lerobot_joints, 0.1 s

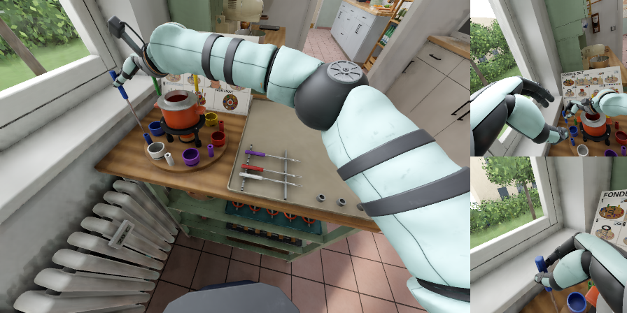R joints 118 18 -82 53 114 -32 78, 627 236 240, -17 82 -54, 98 19 -1, 2, tips 13 28 105, 14 49 106, 5 37 57. L joints 134 90 -46 109 141 -124 127, 396 226 486, 36 -42 -83, -92 -33 -23, 45, tips 12 -10 104, 20 -67 105, 6 -68 105. Torso joints 165. Base. Head -6 36. Camera 199 -8 424, 64 -9 -76, -11 -99 3
{"right_j1.pos": 118.0, "right_j2.pos": 18.5, "right_j3.pos": -81.6, "right_j4.pos": 53.4, "right_j5.pos": 113.9, "right_j6.pos": -32.0, "right_j7.pos": 78.1, "right_grip.pos": 3, "right_thumb_x.pos": 12.9, "right_thumb_y.pos": 28.1, "right_thumb_z.pos": 104.7, "right_index_x.pos": 13.9, "right_index_y.pos": 48.9, "right_index_z.pos": 105.7, "right_middle_x.pos": 5.3, "right_middle_y.pos": 37.2, "right_middle_z.pos": 56.7, "left_j1.pos": 133.8, "left_j2.pos": 89.7, "left_j3.pos": -45.6, "left_j4.pos": 109.4, "left_j5.pos": 141.0, "left_j6.pos": -124.2, "left_j7.pos": 126.7, "left_grip.pos": 55, "left_thumb_x.pos": 12.1, "left_thumb_y.pos": -10.4, "left_thumb_z.pos": 104.4, "left_index_x.pos": 19.9, "left_index_y.pos": -67.5, "left_index_z.pos": 105.4, "left_middle_x.pos": 5.6, "left_middle_y.pos": -67.7, "left_middle_z.pos": 105.2, "t1.pos": 164.7, "forward.pos": 0.0, "left.pos": 0.0, "turn_left.pos": 0.0, "pan.pos": -6.4, "tilt.pos": 36.3}

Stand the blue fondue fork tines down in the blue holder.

{"right_j1.pos": 117.6, "right_j2.pos": 18.4, "right_j3.pos": -81.8, "right_j4.pos": 53.6, "right_j5.pos": 113.7, "right_j6.pos": -32.0, "right_j7.pos": 78.3, "right_grip.pos": 0, "right_thumb_x.pos": 13.8, "right_thumb_y.pos": 34.9, "right_thumb_z.pos": 102.9, "right_index_x.pos": 14.6, "right_index_y.pos": 42.9, "right_index_z.pos": 103.8, "right_middle_x.pos": 5.3, "right_middle_y.pos": 37.2, "right_middle_z.pos": 56.8, "left_j1.pos": 133.8, "left_j2.pos": 89.7, "left_j3.pos": -45.6, "left_j4.pos": 109.4, "left_j5.pos": 141.1, "left_j6.pos": -124.2, "left_j7.pos": 126.7, "left_grip.pos": 56, "left_thumb_x.pos": 12.2, "left_thumb_y.pos": -10.5, "left_thumb_z.pos": 104.5, "left_index_x.pos": 19.6, "left_index_y.pos": -67.5, "left_index_z.pos": 105.4, "left_middle_x.pos": 5.6, "left_middle_y.pos": -67.8, "left_middle_z.pos": 105.2, "t1.pos": 164.7, "forward.pos": -0.1, "left.pos": 0.0, "turn_left.pos": 0.0, "pan.pos": -6.3, "tilt.pos": 36.3}
